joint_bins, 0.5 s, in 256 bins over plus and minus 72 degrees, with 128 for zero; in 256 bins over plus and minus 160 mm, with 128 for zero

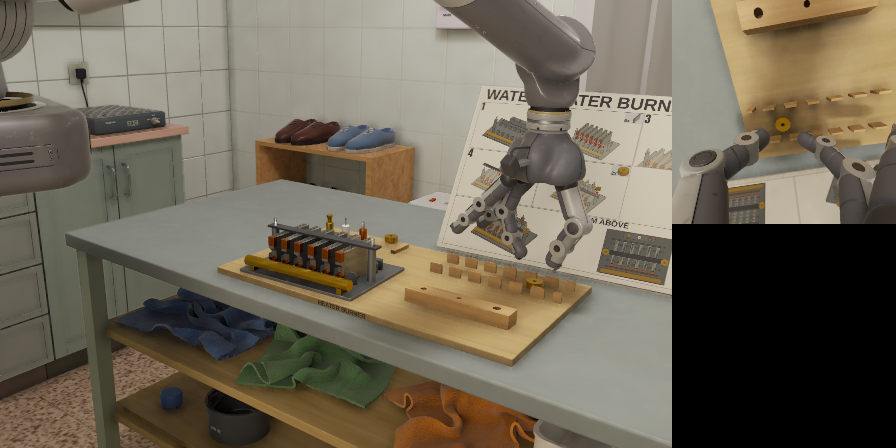R joints 35 71 35 56 -59 74 -119, 743 -242 75, 0 -1 -100, -9 100 -1, 34, tips 0 -30 176, 30 125 157, 0 27 178, -30 122 159. Torso joints 839. Base. Camera -45 -833 389, 56 78 -28, 81 -58 1

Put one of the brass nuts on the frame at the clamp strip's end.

127 133 127 125 129 125 128 56 128 128 128 128 128 128 128 128 128 128 128 128 128 128 128 128
